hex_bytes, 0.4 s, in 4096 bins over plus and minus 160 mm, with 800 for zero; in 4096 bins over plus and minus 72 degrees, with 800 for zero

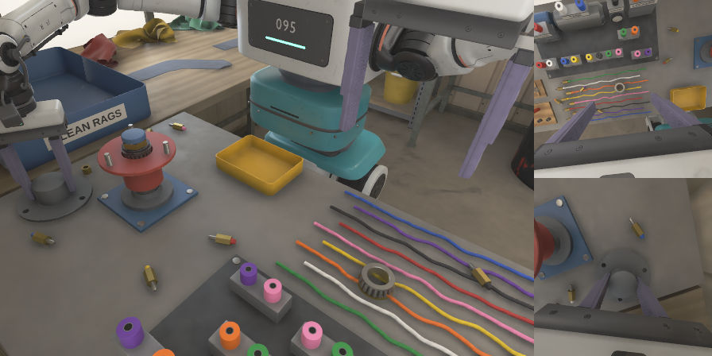R -407 447 527, 0 100 0, -93 0 -38, 59. L 157 208 337, 0 100 0, -77 0 63, 128. Base. Camera 1326, 1 62 79, 100 -2 0

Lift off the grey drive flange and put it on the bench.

7F77FD82C8008008006D9800800800800800800000800800800
